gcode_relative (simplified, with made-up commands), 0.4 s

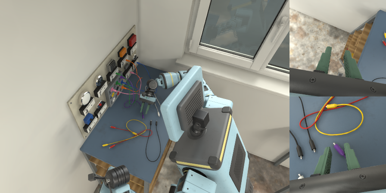R 523 -188 49, -3 71 -70, 100 5 1, 28. L 450 416 293, 41 9 -91, 18 -98 -1, 28. Base. Camera 177 586 1279, 25 -57 -78, -91 -42 1

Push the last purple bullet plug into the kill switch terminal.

T1 G91 G1 X0.2 Y8.1 Z-26.0 A0.0 B0.0 C0.3 S28.2
